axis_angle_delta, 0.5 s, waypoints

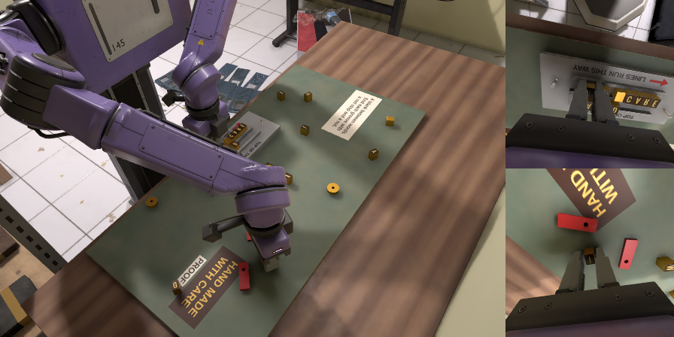R 638 -182 34, 0 0 -100, -90 44 0, 22. L 376 -54 49, 0 0 -100, -3 100 0, 13. Camera 871 -423 687, -46 46 -76, 76 64 -8

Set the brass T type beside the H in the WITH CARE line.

right position: 0.1 0.0 0.0
left position: 0.0 0.3 0.0; gripper: 0.6
